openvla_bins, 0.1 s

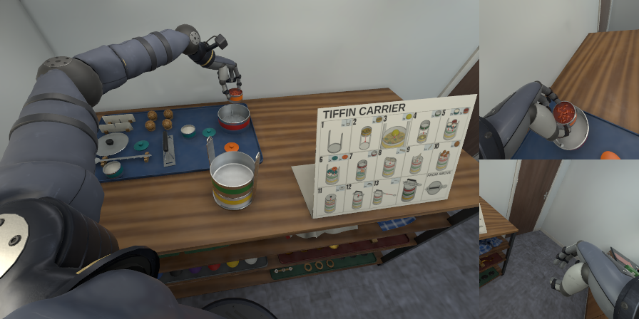R 555 307 25, 18 40 90, 85 -52 6, 26, tips 15 26 124, 24 67 125, 6 67 125, -10 40 66, -21 39 59. L -20 -243 727, 29 76 59, -54 63 -55, 32, tips 15 -12 124, 15 -75 125, 6 -45 63, -10 -42 56, -22 -42 51. Head 30 49. Camera 545, 0 -66 -75

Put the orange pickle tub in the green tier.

128 128 128 128 128 128 69 128 128 128 128 128 128 128 128 128 128 128 128 128 128 128 131 134 119 129 136 138 46 128 128 128 128 128 128 128 128 128 128 128 128 128 128 128 128 128
